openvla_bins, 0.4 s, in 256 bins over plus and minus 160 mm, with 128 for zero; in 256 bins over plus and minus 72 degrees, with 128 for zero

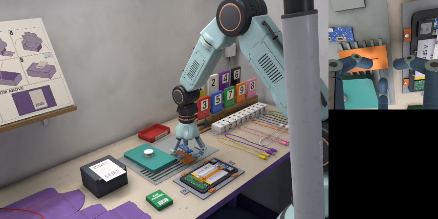R 90 178 1147, 5 93 37, 7 37 -93, 40, tips 0 -29 133, 24 14 132, -24 13 132. Base. Camera 1426, -5 -93 -37

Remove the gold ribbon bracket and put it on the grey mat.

135 140 84 133 165 141 49 128 132 129 128 127 131 128 128 131 128 128 128
